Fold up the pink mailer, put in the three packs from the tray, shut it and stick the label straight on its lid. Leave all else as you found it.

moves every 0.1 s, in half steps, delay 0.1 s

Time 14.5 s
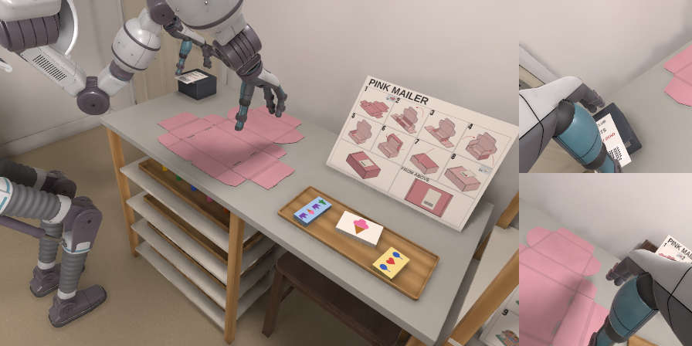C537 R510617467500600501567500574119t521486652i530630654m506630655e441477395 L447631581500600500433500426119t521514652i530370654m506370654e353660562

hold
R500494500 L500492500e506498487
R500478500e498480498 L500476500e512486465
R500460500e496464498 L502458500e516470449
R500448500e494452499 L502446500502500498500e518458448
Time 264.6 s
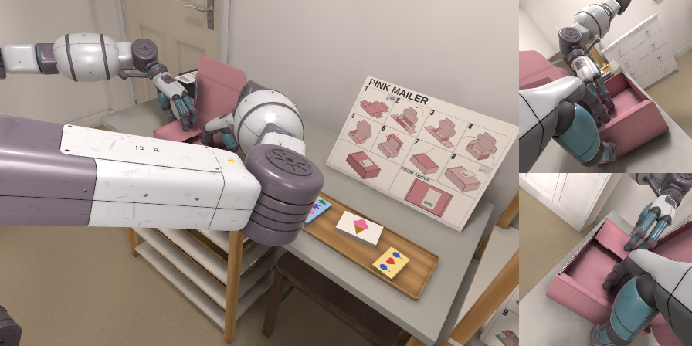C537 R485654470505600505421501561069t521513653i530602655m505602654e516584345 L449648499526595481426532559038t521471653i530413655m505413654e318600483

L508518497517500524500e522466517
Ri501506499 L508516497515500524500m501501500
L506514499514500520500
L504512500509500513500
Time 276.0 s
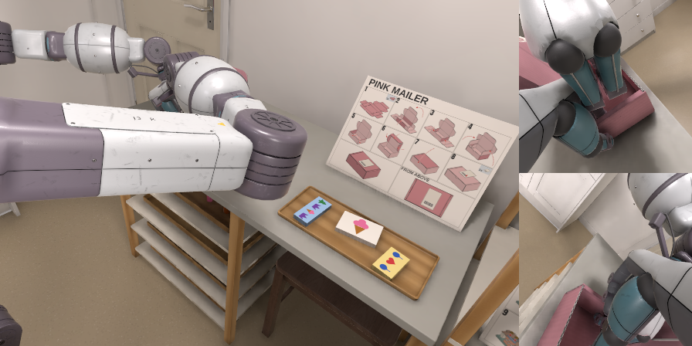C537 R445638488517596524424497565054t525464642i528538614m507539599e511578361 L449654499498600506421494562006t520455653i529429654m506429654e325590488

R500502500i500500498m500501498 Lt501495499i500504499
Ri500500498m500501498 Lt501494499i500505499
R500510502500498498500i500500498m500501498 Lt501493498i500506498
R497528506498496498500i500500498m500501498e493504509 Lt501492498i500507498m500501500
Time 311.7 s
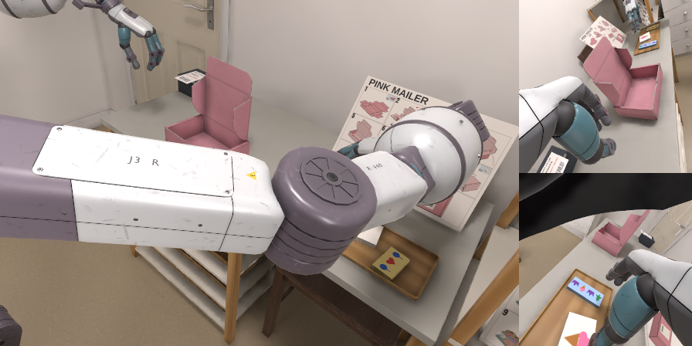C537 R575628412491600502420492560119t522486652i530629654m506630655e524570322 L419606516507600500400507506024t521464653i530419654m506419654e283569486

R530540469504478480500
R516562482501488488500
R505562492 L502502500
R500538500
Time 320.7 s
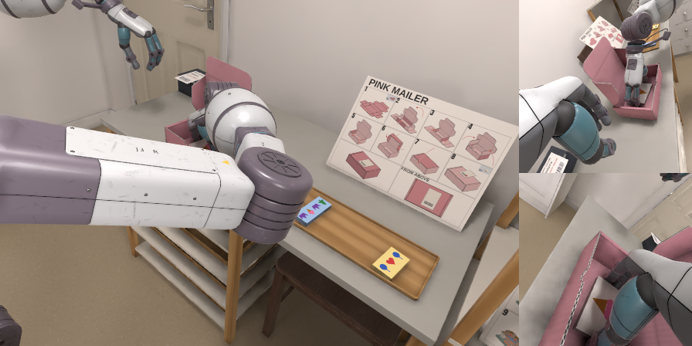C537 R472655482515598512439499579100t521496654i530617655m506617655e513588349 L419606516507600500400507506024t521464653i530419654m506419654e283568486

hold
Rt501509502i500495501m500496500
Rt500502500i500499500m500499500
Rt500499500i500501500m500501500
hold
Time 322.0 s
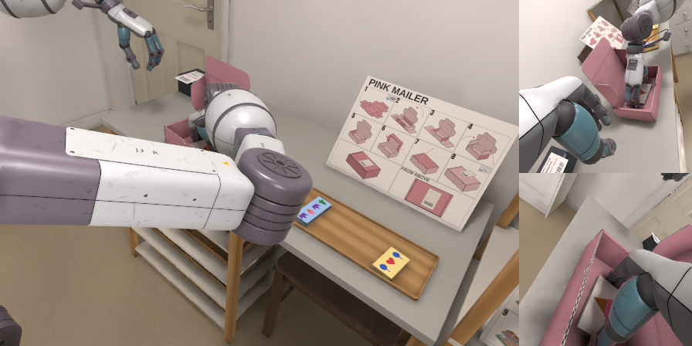C537 R472655482515598512439499579118t521489653i530627655m506627655e513588349 L419606516507600500400507506024t521464653i530419654m506419654e283569486

hold
hold
R500468500t500505501i500501500m500498500
R500432500t500508501i500497500m500494500e514464502
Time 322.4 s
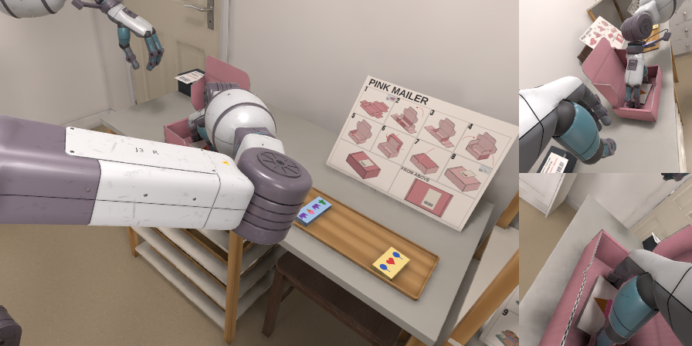C537 R472655482515598512439500579117t521489653i530626655m506627655e513588349 L419606516507600500400507506024t521464653i530419654m506419654e283568486

R502404502t500510501i500493500m500491500e518448500
R501400494t500510500i500490500m500490500
R500410466498496504500t500510500i500490500m500490500
R503432434495492506500t500509500i500490500m500489500
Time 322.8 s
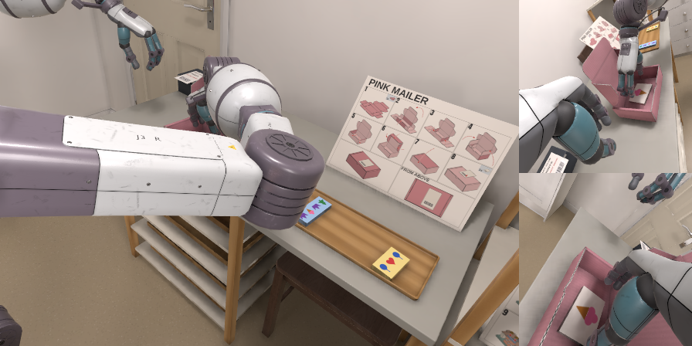C537 R472636481515598512439500579094t522502654i530616655m506617655e516580348 L419606516507600500400507506024t521464653i530419654m506419654e283569486

R516456409495492508500t500509500i500490500m500489500
R533470399495494508500t500508500i500491500m500495500e528482407
R553486399495498508500t500501500i500498500m500495500e525484400
R569494407495504506500t500501500i500497500e521484400
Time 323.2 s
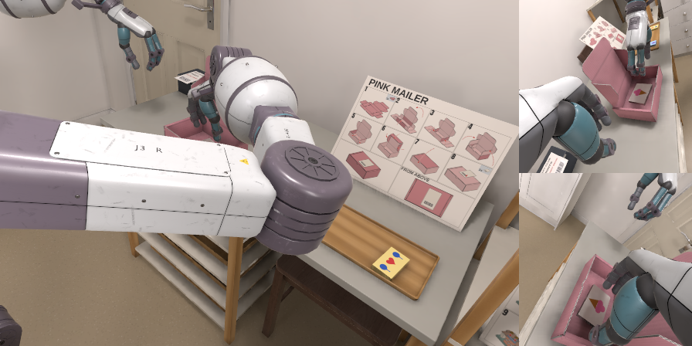C537 R476627463511599510435499576073t522512654i530604655m506606655e521575334 L419606516507600500400507506024t521464653i530419654m506419654e283569486

R576500414495510506500t500498500i500501500m500500499
R580498418498514504500t500502500i500498500m500500499
R576498428498524504500t500499499i500500499m500499500
R571500439498534504500t500502499i500498499e503482418
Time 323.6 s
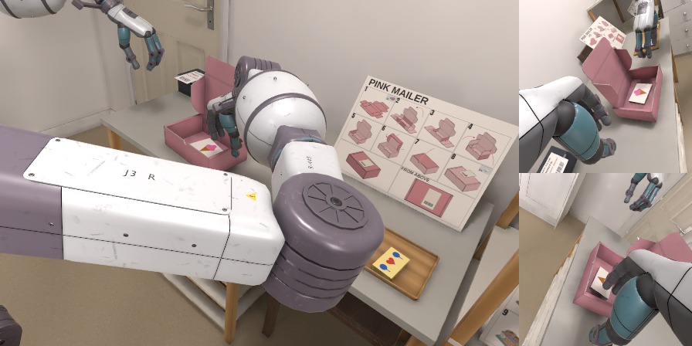C537 R492626445508599508441498581072t522512654i530604655m506604654e524573313 L419606516507600500400507506024t521464653i530419654m506419654e283569486

R559502454498540502500t500503500i500498500e501480434
R552502464498540502500t499501500i500499500
R547502471500540502500t499501500
R547502473500540500500
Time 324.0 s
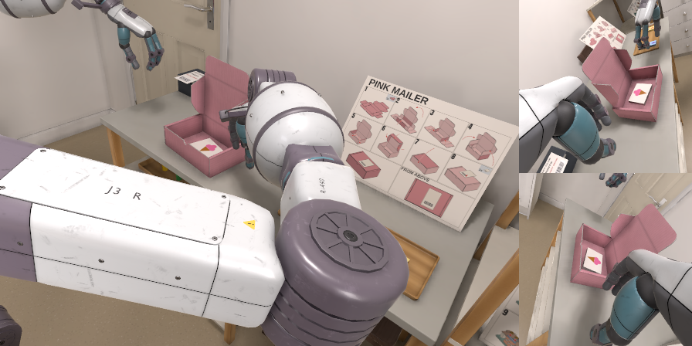C537 R504626436507600505466498594068t522514653i530602655m506603654e525569298 L419606516507600500400507506024t521464653i530419654m506419654e283569486

R545500473500540500500
R545500473500540500500
R545500473500540500500
R545502473498540500500
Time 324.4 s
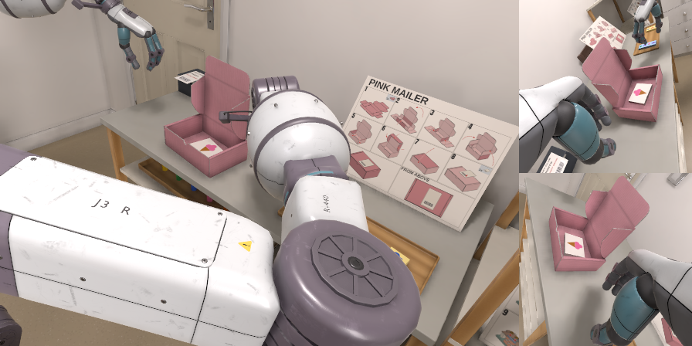C537 R513627430508600503494498600068t521514653i530602654m506603654e524568290 L419606516507600500400507506024t521464653i530419654m506419654e283569486

R545502473498540500500
R545502475500540500500e497494475
R545500473500540500500e498490480
R545500473500540500500
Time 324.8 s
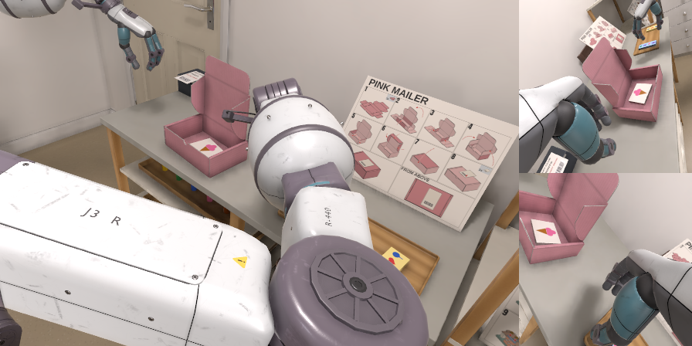C537 R523627425507600500523498597068t521514653i530602654m506603654e523568285 L419606516507600500400507506024t521464653i530419654m506419654e283569486

R545502473500540500500
R543500475500536500500
R526502485500522500500
R511500495
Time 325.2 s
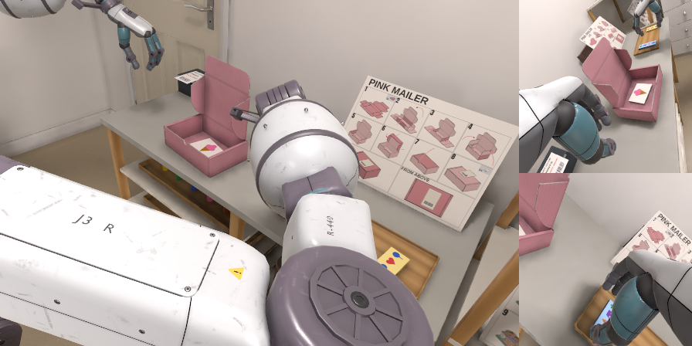C537 R531627419506600498548499588068t521514653i530602654m506603654e522567281 L419606516507600500400507506024t521464653i530419654m506419654e283569486

R500500500498502500500
hold
hold
R519500490500516500500
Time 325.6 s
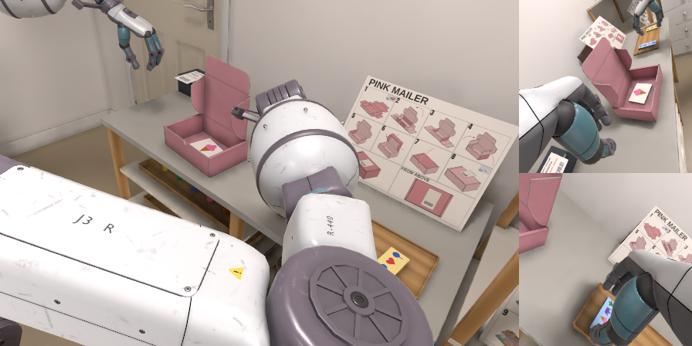C537 R532627419505600498550499587068t521514653i530602654m506603654e522567281 L419606516507600500400507506024t521464653i530419654m506419654e283569486

R537500478500532500500
R547500473500540500500
R547500473500540500500
R547502473500540500500e500496500
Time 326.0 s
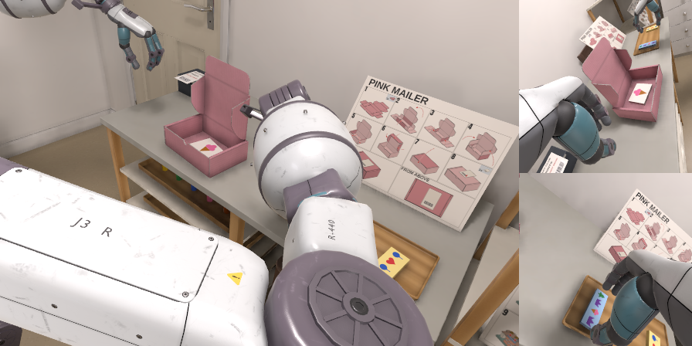C537 R539627415504600497567499574068t521514653i530602654m506603654e522567280 L419606516507600500400507506024t521464653i530419654m506419654e283569486

R545502471500540500500e500496500
R545500473498540500500e502498504
R545502473498540500500e501504506
R547500473498540498500e501504506
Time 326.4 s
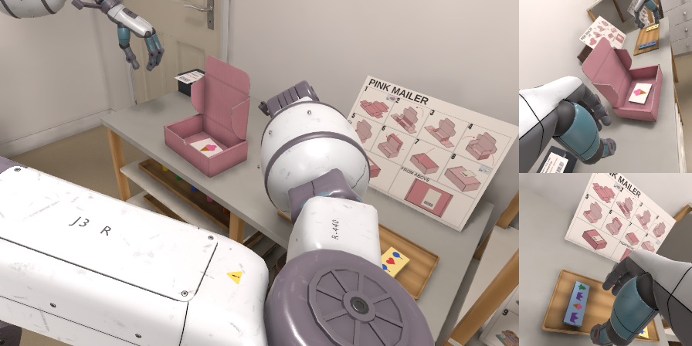C537 R548627409502600496586500552068t521514653i530602654m506603654e522567280 L419606516507600500400507506024t521464653i530419654m506419654e283569486

R545500473498540498500e503500512
R545500473498540498500
R545500473500540500500
R547500473500540500500
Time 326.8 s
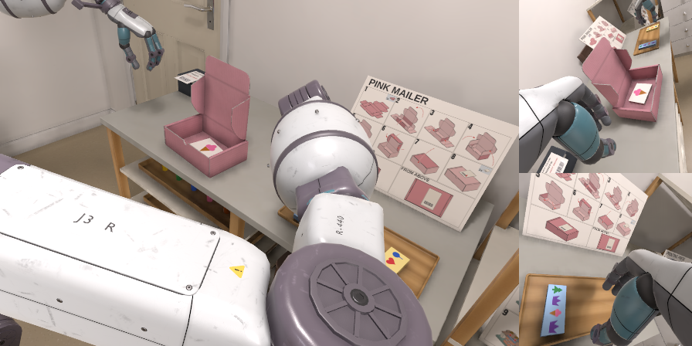C537 R558627403501600495597500525068t521514653i530602654m506603654e523567282 L419606516507600500400507506024t521464653i530419654m506419654e283569486

R547500473498540498500
R545500473498540498500
R545500473498540500500
R545500473498540500500
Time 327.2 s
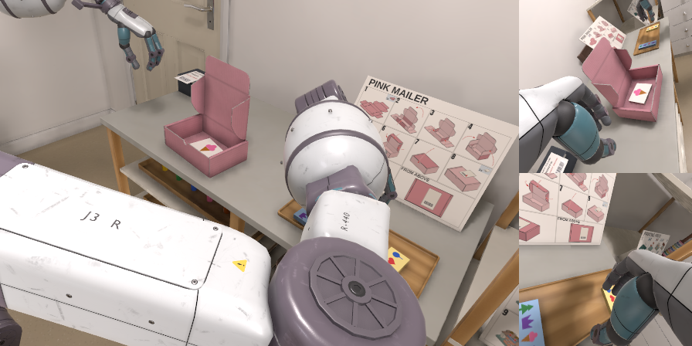C537 R568627397499600495600500496068t521514653i530602654m506603654e523568285 L419606516507600500400507506024t521464653i530419654m506419654e283569486

R545500473498540498500e504500521
R545500473500540498500e504498521
R547500473500538498500
R547500471498538500500
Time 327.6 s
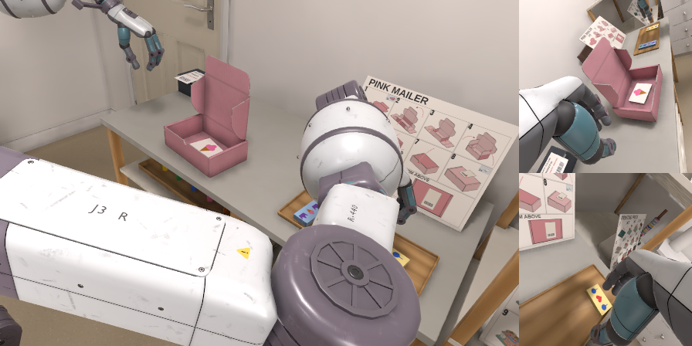C537 R577627391498600496595501468068t521514653i530602654m506603654e524569289 L419606516507600500400507506024t521464653i530419654m506419654e283569486

R545500471498540500500
R545498473498540498500
R545502473498540498500
R545516473498538498500
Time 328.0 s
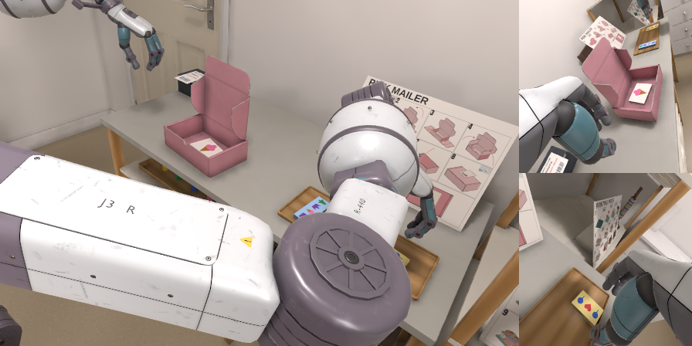C537 R587627385497600496582500443068t521514653i530602654m506603654e524570295 L419606516507600500400507506024t521464653i530419654m506419654e283569486

R541534476500536500500e500510532
R528556483500524500500e499516524
R513566493e496520514
R500550498498500498500
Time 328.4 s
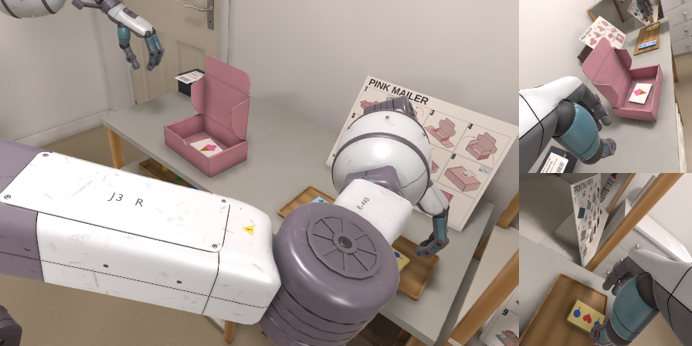C537 R593634382495600497568501427068t521514653i530602654m506603654e524573301 L419606516507600500400507506024t521464653i530419654m506419654e283569486

hold
hold
hold
R500500500
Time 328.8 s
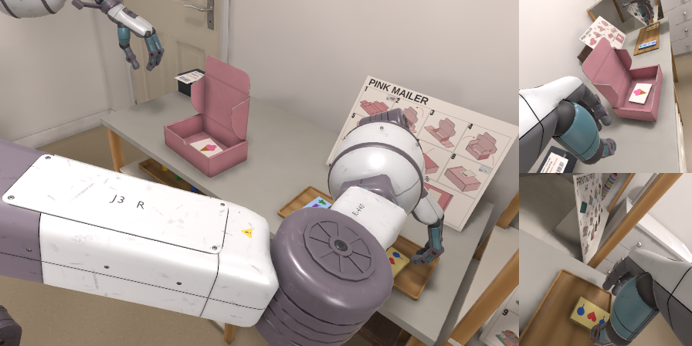C537 R594640381496600496568500427068t521514653i530602654m506603654e524575301 L419606516507600500400507506024t521464653i530419654m506419654e283569486

hold
R500514500
R498540498500496500500
R496558496500494500500
R498558498
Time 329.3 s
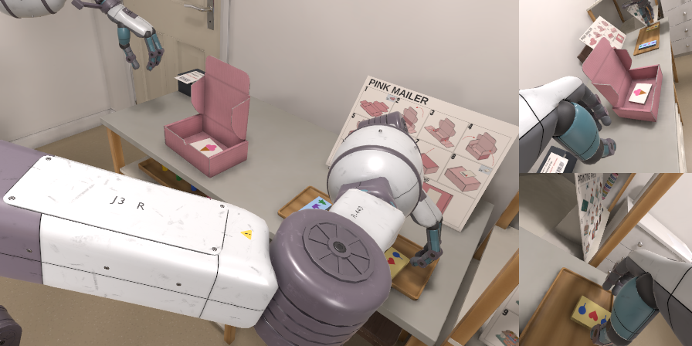C537 R593643381496600496569500427068t521514653i530602654m506603654e523576301 L419606516507600500400507506024t521464653i530419654m506419654e283569486

R500546500
R498538500
R498524500
R500510500
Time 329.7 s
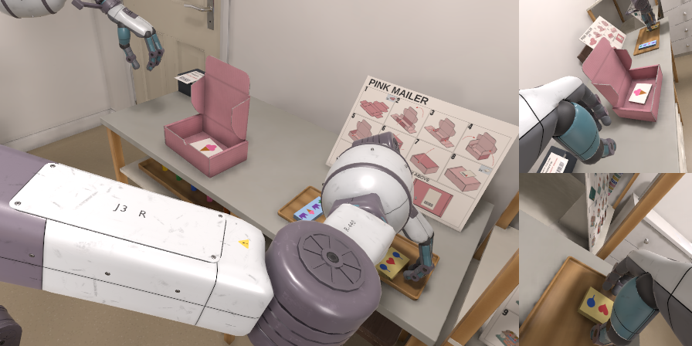C537 R593654381496600496570500428068t521514653i530602654m506603654e522580302 L419606516507600500400507506024t521464653i530419654m506419654e283569486

hold
hold
hold
Rt500503500i500496500m500497500
Rt500505500i500495500m500495500
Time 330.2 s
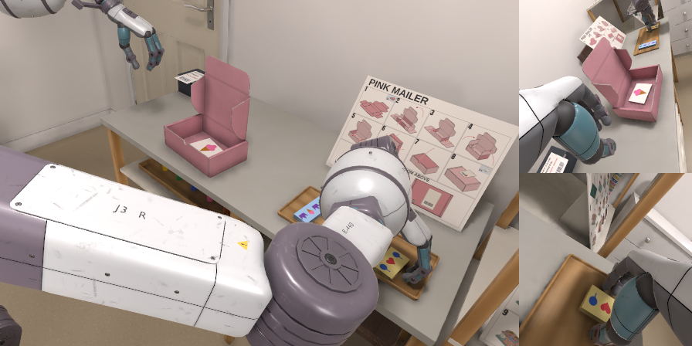C537 R593655381496600496570500428068t521514653i530602654m506603654e522581302 L419606516507600500400507506024t521464653i530419654m506419654e283569486

Ri500495500m500495500
Rt500504500i500495500m500495500
Rt500504500i500495500m500495500
Rt500504500i500495500m500495500
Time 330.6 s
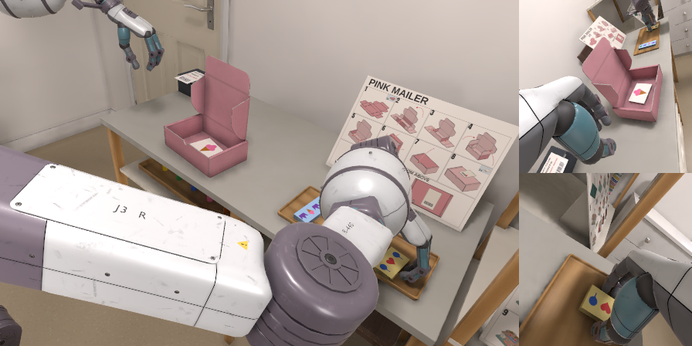C537 R593655381496600496570500428056t521519653i530595654m506596654e522581302 L419606516507600500400507506024t521464653i530419654m506419654e283569486

Rt500504500i500495500m500495500
Rt500504500i500495500m500495500
Rt500504500i500499500m500495500
Rt501500500m500499500
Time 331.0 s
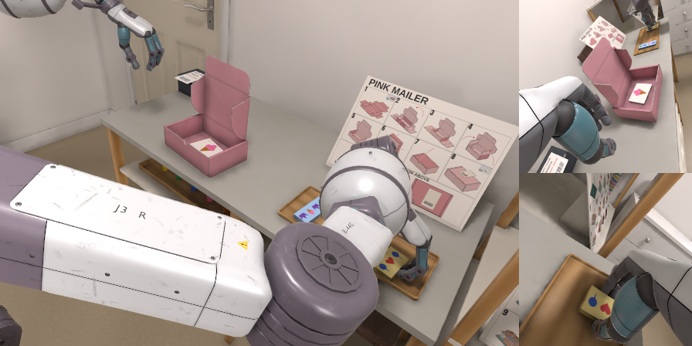C537 R593655381496600496570500428048t521522653i530590655m506590655e522581302 L419606516507600500400507506024t521464653i530419654m506419654e283569486

Rt500506499i500497499m500499499
Rt501512498i500492499m500497499
Rt501516497i500490498m500495498
hold
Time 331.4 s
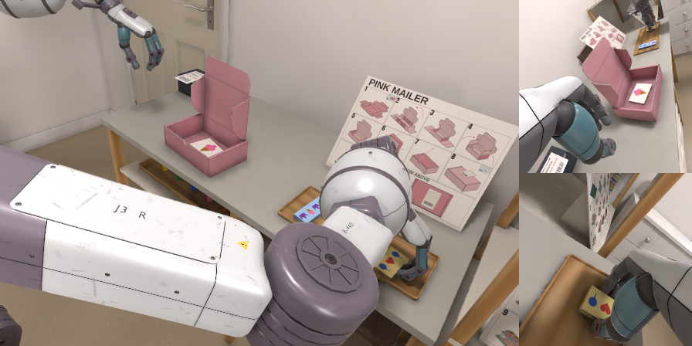C537 R593655381496600496570500428046t522524653i530590654m506590654e522581302 L419606516507600500400507506024t521464653i530419654m506419654e283569486

Rt501515498i500489498m500494499
hold
hold
hold
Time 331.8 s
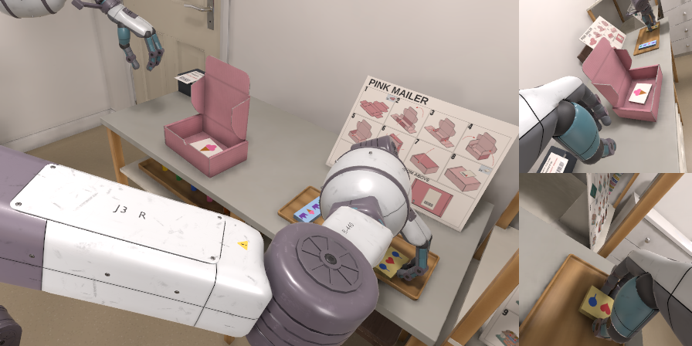C537 R593655381496600496570500428045t522524653i530589654m506589654e522581302 L419606516507600500400507506024t521464653i530419654m506419654e283569486

R502468500e505482494
R502436504500498500500e509470493
R495412509500490500500e508464485
R480418514498482502500e506468481
